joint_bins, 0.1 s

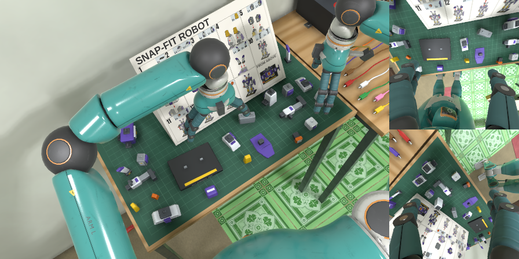R joints 114 97 -63 108 -65 99 66, 451 -327 176, -4 12 -99, -91 41 8, 126, tips 0 -75 146, 12 74 147, -12 74 147. L joints 139 38 -73 91 -67 98 -4, 437 -45 206, 0 0 -100, 0 -100 0, 126, tips 0 75 145, 12 -74 147, -12 -74 147. Torso joints 353. Base. Camera 64 62 898, 48 -6 -88, -34 -93 -12

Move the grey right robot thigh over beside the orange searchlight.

131 122 123 126 123 128 119 255 128 128 128 128 128 128 128 128 128 128 128 128 128 128 128 128 255 128 128 128 128 128 128 128 128 128 129 128 128 128
